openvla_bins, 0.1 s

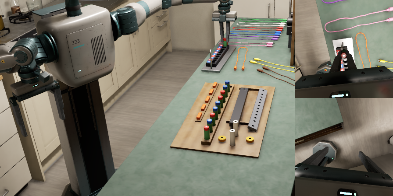R -348 86 1409, 11 88 47, -78 37 -50, 128. L 448 -336 2429, 12 88 47, 90 11 -42, 20. Base. Camera 960, -11 -88 -47

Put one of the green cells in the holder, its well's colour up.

128 128 128 128 128 128 255 128 128 128 128 128 128 69 128 128 128
